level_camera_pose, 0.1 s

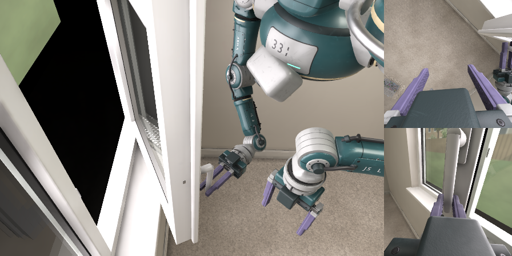R 38 760 450, -71 7 -70, -70 -1 71, 17. L 197 605 294, 0 100 0, -69 0 73, 80. Camera 1974, 0 74 67, 100 0 0
R510690363429507430430499571017 L549651324500600500431500573080

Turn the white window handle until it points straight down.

R512689360430507429428501570000 L549651323500600500431500573080
